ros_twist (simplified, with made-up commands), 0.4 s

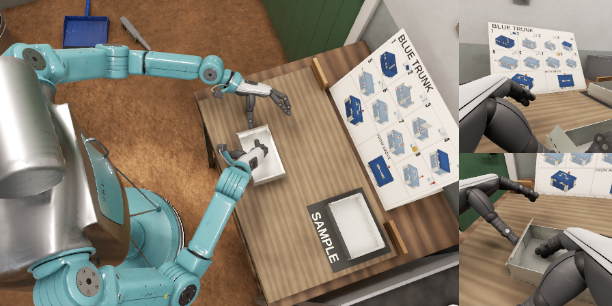R 502 32 46, -15 66 -74, 97 -3 -22, 96, tips 15 -13 123, 21 103 125, 6 107 125. L 611 81 74, 13 -76 -64, -97 4 -24, 96, tips 17 12 123, 21 -105 124, 4 -106 125. Base. Camera 332 -340 1220, 11 30 -95, 94 -33 0

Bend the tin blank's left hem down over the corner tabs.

right_twist: {linear: {x: 0.000, y: 0.000, z: 0.000}, angular: {x: 0.00, y: 0.00, z: 0.00}}
right_gripper: {position: 0.096}
right_thumb: {thumb_x: 0.000, thumb_y: 0.000, thumb_z: 0.000}
right_index: {index_x: 0.000, index_y: 0.000, index_z: 0.000}
right_middle: {middle_x: -0.002, middle_y: -0.001, middle_z: 0.000}
left_twist: {linear: {x: -0.002, y: -0.043, z: 0.023}, angular: {x: 0.18, y: 0.00, z: 0.05}}
left_gripper: {position: 0.096}
left_thumb: {thumb_x: -0.014, thumb_y: 0.003, thumb_z: -0.003}
left_index: {index_x: 0.000, index_y: 0.000, index_z: 0.000}
left_middle: {middle_x: 0.000, middle_y: 0.000, middle_z: 0.000}
cmd_vel: {linear: {x: 0.000, y: 0.000}, angular: {z: 0.000}}
